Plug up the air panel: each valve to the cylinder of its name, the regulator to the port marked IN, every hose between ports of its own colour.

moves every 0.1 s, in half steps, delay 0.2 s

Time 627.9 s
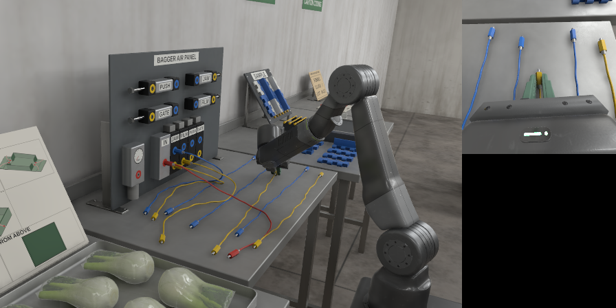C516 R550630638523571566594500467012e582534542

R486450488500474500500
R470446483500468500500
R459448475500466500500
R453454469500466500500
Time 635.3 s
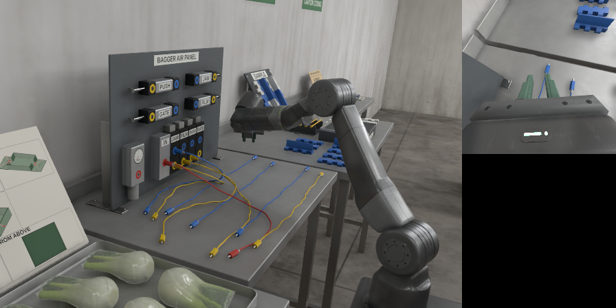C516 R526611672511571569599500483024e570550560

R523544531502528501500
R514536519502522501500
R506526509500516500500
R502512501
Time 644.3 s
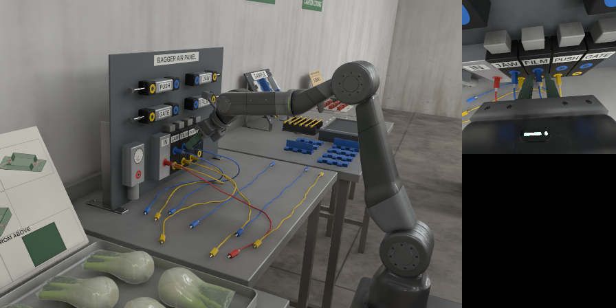C516 R476598601438571533547500588024e581530526

R596488525500534500500
R599498531500536500500
R601506532500536500500
R602510533500536500500
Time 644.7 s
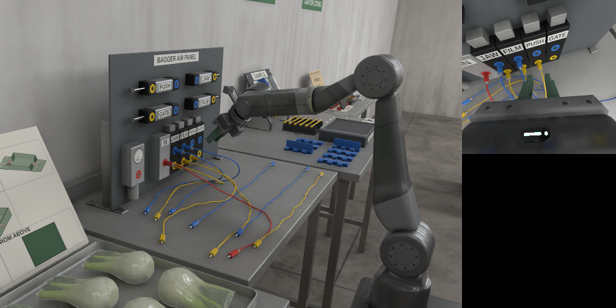C516 R495595606447571547567501574024e593525521

R600514534501536498500
R599516536501538498500
R599518536500538500500
R599520536500536500500
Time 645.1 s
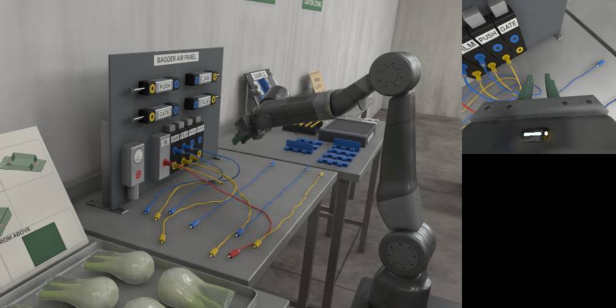C516 R520598614465571561587500550024e600523518

R600522534500536500500
R600522534500536500500
R598522533500536500500
R598522533501536498500
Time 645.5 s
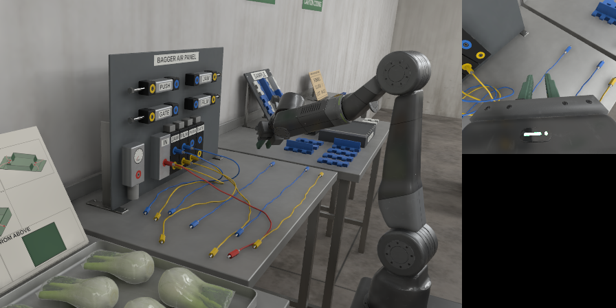C516 R539603621479571567596501528024e604522518

R598524533501538498500
R597526535500538500500
R597526535500536500500
R598526533501536498500
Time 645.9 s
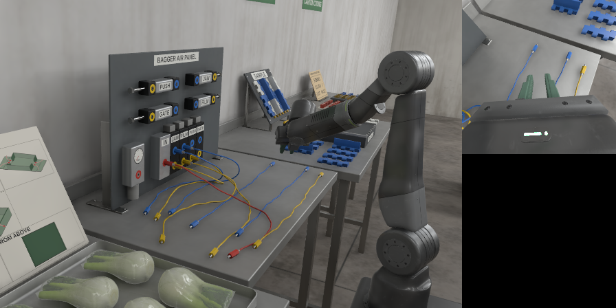C516 R563609630501571571600501498024e605523521

R595528533501536498500
R592530534500536500500
R584534533500534500500
R569538530500530500500
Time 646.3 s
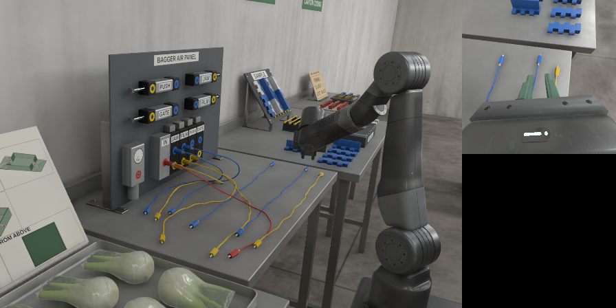C516 R581614636518571568597500474024e605524528

R542536523501522498500
R518532512501516498500
R505518503
R500506500500502500500
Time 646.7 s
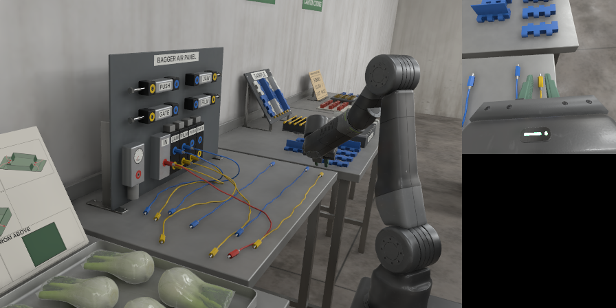C516 R591623641530571564590500457024e602527537

R501498498
hold
R499500497
R499514497
R499526497
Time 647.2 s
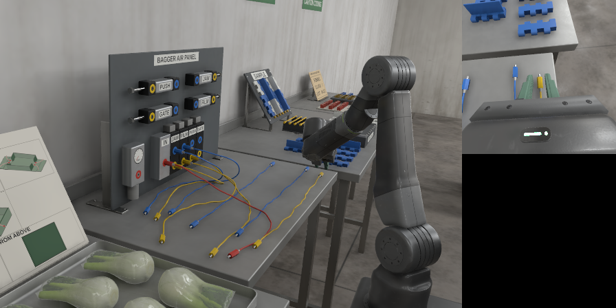C516 R592623642531571564590500457024e601527538

R499530497
R501526496
R501516496
hold
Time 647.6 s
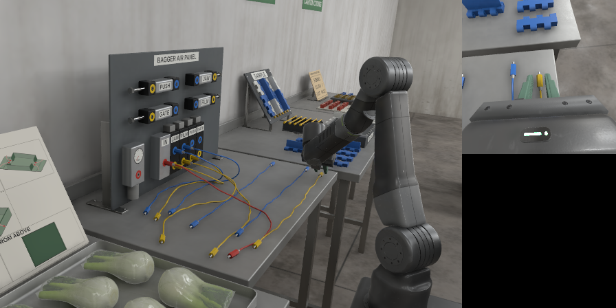C516 R591629641531571564590500457024e600529541

hold
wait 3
R498496499
hold
hold
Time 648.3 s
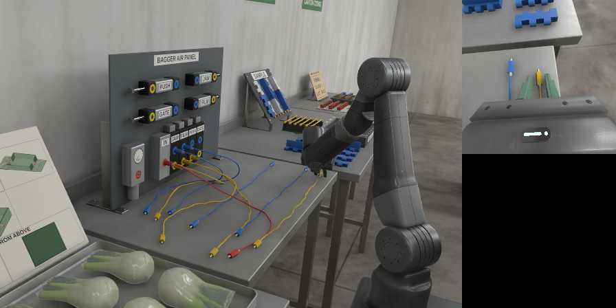C516 R591630641531571564590500457024e600529541

hold
R501498498500500500476
hold
hold
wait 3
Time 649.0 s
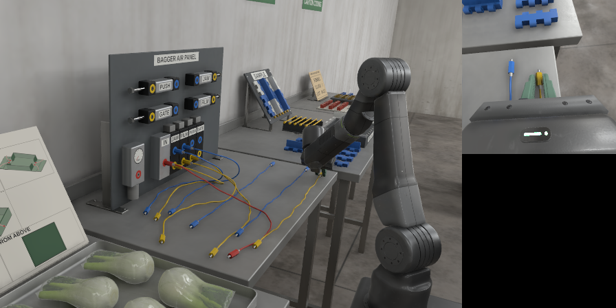C516 R591630641531571563590500457012e600529541

R497486498500496500500
R495462497500488500500
R482442495502478501500
R459434490502470501500
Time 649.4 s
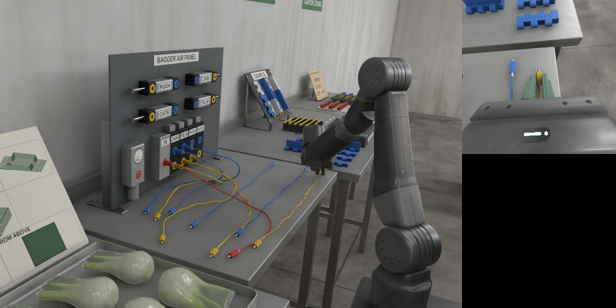C516 R590625641527571565593500462012e601527538

R435440486500464500500
R421450482500462500500
R412460481500462500500
R409466479500462500500
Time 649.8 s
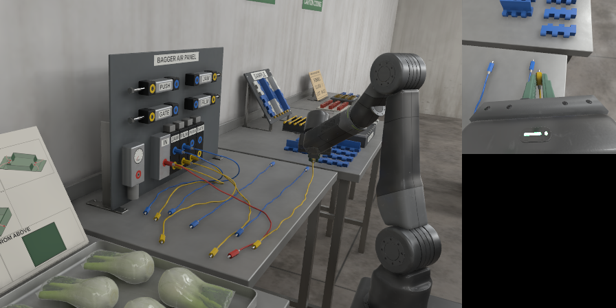C516 R578614639511571570599500485012e605524528

R407474478500460500500
R405480477500460500500
R405484477500462500500
R404488478499462502500
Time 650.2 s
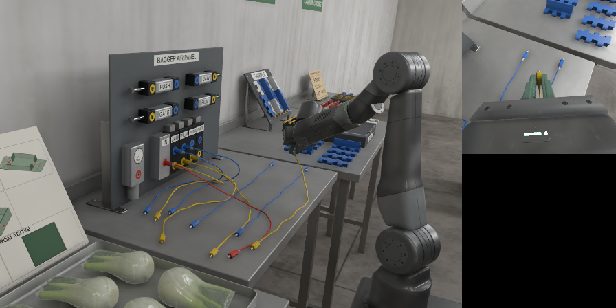C516 R558608634490571570599500514012e604523524

R404492478499460502500
R404494478500460500500
R405498477500462500500
R404502475500462500500
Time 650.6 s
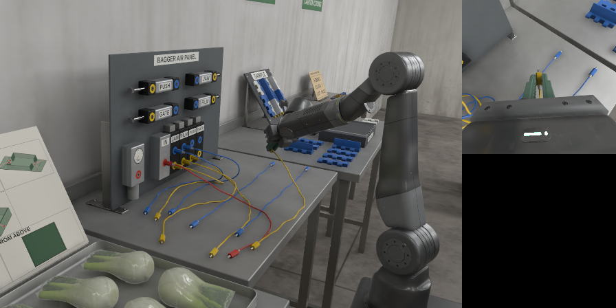C516 R534606630468571563589500545012e600524525

R404504478500460500500
R403506480500460500500
R405510481499460502500
R405512481499460502500
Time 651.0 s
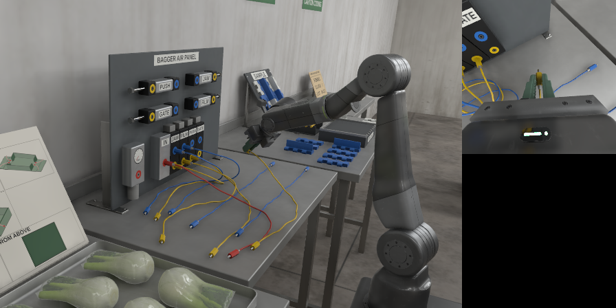C516 R515607626453571553575500566012e593526528

R410514484502462501500
R417516489502464501500
R432516494500470500500
R453512503500478500500
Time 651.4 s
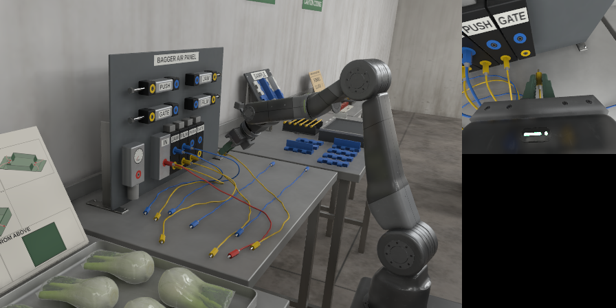C516 R495611623440571538553500585012e584531535

R474506507500486500500
hold
hold
R502498497
